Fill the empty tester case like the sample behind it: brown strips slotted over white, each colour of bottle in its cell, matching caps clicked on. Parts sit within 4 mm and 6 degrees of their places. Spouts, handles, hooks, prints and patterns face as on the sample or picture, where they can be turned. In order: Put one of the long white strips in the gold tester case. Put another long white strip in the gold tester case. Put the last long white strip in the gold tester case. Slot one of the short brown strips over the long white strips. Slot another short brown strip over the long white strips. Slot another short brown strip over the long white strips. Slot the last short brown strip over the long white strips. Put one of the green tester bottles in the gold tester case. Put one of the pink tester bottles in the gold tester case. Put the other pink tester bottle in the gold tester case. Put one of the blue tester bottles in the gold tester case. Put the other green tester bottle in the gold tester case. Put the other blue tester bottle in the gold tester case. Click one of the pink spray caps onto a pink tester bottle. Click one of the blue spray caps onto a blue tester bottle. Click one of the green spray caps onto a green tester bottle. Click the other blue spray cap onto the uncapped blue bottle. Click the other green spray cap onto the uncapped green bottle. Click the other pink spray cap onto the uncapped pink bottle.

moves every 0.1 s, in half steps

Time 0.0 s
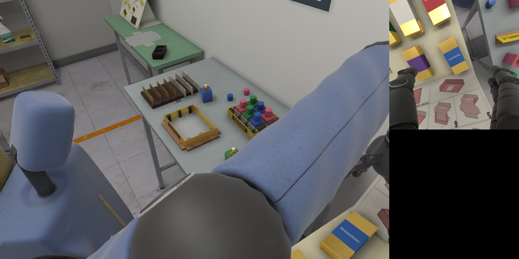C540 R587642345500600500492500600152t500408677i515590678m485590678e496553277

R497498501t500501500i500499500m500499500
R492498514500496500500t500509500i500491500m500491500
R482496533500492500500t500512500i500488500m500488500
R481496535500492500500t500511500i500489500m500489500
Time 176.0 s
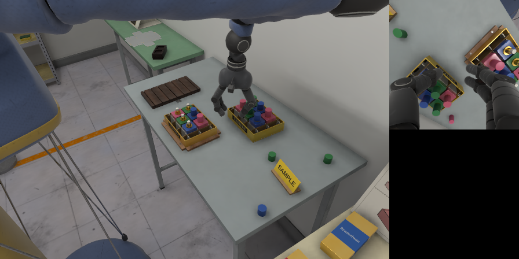C540 R524657455494600502407494535048t500464676i515535678m485535678e551526360

R591508452500506500500e504494436
R592506450498506499500e501498444
R593506451499506497500e500502447
R592506453501506498500e499498452
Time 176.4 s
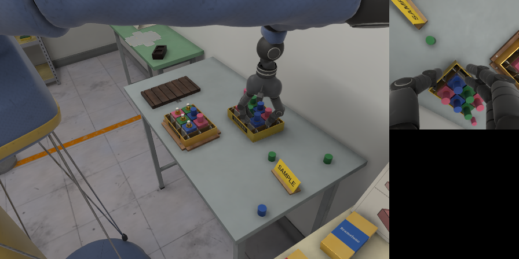C540 R545659444494600503408494540048t500464676i515535678m485535678e552525347

R591508452500508500500e498500458
R592508450499508497500e497502460
R592506453499506497500e498500471
R591506452501506498500e499504477
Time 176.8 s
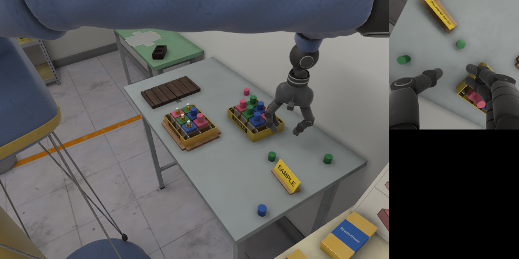C540 R566661434494600503411493544048t500464676i515535678m485535678e551524338

R591506452501506498500e497504476
R592508450499506497500e500508488
R591506452498506499500e498510495
R587508454500506500500e501510503
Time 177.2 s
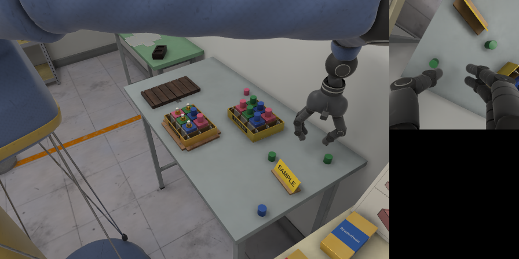C540 R587663422494600503413493549048t500464676i515535678m485535678e551525334

R577512460501506498500
R556516469
R534516480499502497500
R516506493499502497500
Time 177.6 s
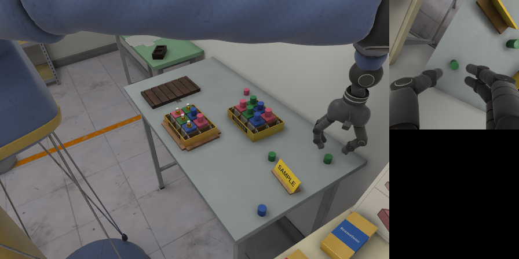C540 R599667416494600503414493551048t500464676i515535678m485535678e551527334

R501498498
hold
hold
hold
hold
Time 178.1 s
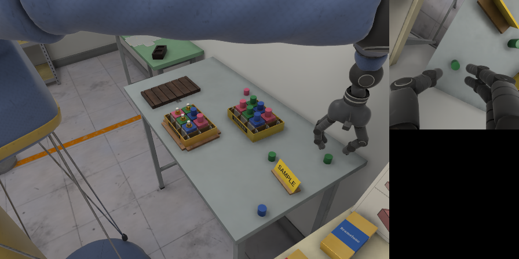C540 R599667416495600503414494551048t500464676i515535678m485535678e551527334

R496514500t500505500i500495500m500495500
R494530499
R492536498i500495500m500495500
R496532500t500505500i500495500m500495500
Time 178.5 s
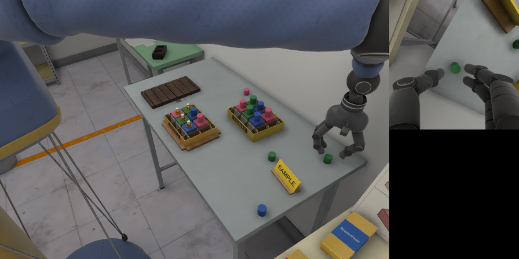C540 R598673416495600503414494551039t500468676i515530678m485530678e550530335

R497526501t500504500i500495500m500495500
R496520500t500504500i500495500m500495500
R497514498t500504500i500495500m500495500
R498510499t500504500i500495500m500495500
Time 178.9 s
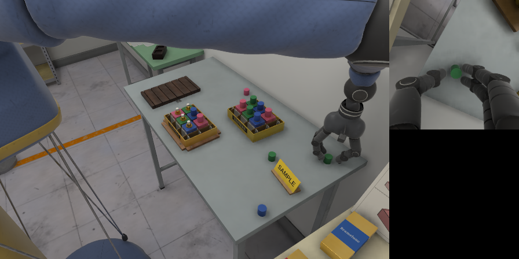C540 R598679416495600503414494551029t500473676i515525678m485525678e550533337

R498504499t500504500i500495500m500495500
Rt500504500i500495500m500495500
Rt500504500i500495500m500495500
Rt500504500i500495500m500495500
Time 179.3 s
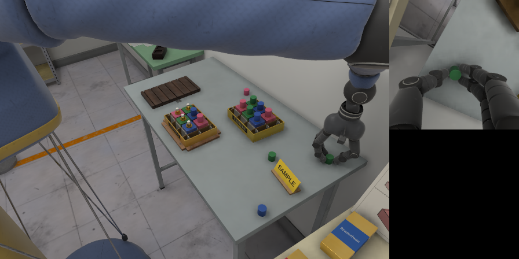C540 R598680416495600503414494551018t500478676i515519678m485519678e550534337

Rt500504500i500495500m500495500
Rt500499500i500499500m500495500
R497494501t500504499i500496499m500497499
R496476500t500514495i500489496m500491496e501490503
